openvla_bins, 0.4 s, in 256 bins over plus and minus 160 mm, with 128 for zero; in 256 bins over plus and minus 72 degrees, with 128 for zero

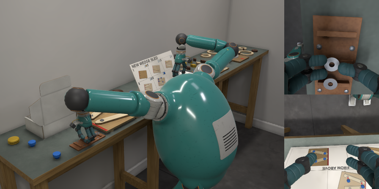R 238 -119 2022, 0 92 40, -65 31 -70, 49, tips 0 -34 146, 12 32 147, -12 32 147. L -282 231 1602, 1 92 39, -75 -25 61, 15, tips 0 18 130, 12 -15 131, -12 -13 131. Base. Camera 865, 0 -92 -40

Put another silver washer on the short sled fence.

128 128 128 128 128 128 99 128 128 128 128 128 128 128 128 128 129 89 130 128 129 128 0 128 128 128 128 128 128 128 129 128 128 128 128
